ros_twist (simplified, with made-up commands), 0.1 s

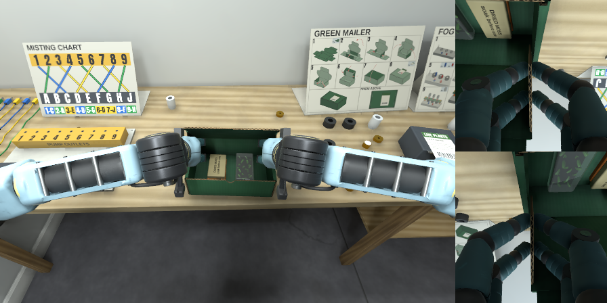R 501 -116 143, 71 -2 -70, 4 100 2, 0, tips 19 -6 131, 19 8 130, -19 7 131, -19 -6 131. L 507 97 143, 71 -1 -70, 1 100 -1, 0, tips 19 6 130, 19 -8 130, -19 -7 131, -19 6 130. Base. Head 0 48. Camera 131 1 559, 66 0 -75, 0 -100 0

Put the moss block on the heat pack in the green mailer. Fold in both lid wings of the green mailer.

right_twist: {linear: {x: -0.012, y: -0.002, z: -0.023}, angular: {x: -0.03, y: -0.21, z: 0.06}}
right_gripper: {position: 0.000}
right_thumb: {thumb_x: 0.000, thumb_y: 0.000, thumb_z: 0.000}
right_index: {index_x: 0.000, index_y: 0.000, index_z: 0.000}
right_middle: {middle_x: 0.000, middle_y: 0.000, middle_z: 0.000}
right_ring: {ring_x: 0.000, ring_y: -0.010, ring_z: 0.002}
left_twist: {linear: {x: -0.010, y: 0.002, z: -0.023}, angular: {x: 0.02, y: -0.23, z: -0.05}}
left_gripper: {position: 0.000}
left_thumb: {thumb_x: 0.000, thumb_y: 0.000, thumb_z: 0.000}
left_index: {index_x: 0.000, index_y: 0.000, index_z: 0.000}
left_middle: {middle_x: 0.000, middle_y: 0.000, middle_z: 0.000}
left_ring: {ring_x: 0.000, ring_y: 0.000, ring_z: 0.000}
cmd_vel: {linear: {x: 0.000, y: 0.000}, angular: {z: 0.00}}
head: {pan: 0.00, tilt: 0.00}
